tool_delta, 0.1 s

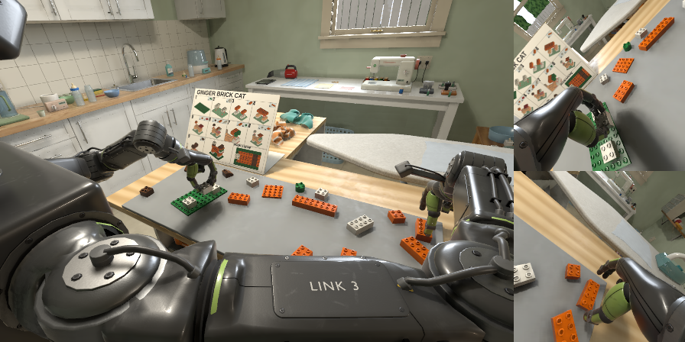R 394 430 464, 0 100 2, 48 -2 88, 77, tips 15 1 125, 24 93 125, 6 93 125, -10 41 66, -21 40 59. L -182 406 624, 2 100 4, -68 4 -73, 25, tips 15 -26 124, 24 -65 125, 7 -66 124, -10 -41 59, -22 -41 53. Base. Camera 490, -3 51 86, 100 6 0

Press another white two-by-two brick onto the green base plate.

R500500500500500500499t500500500i500500500m500500500l500500500 L459528499499500500485t505463484i497519493m499518492r500500498l500499499 B500500500
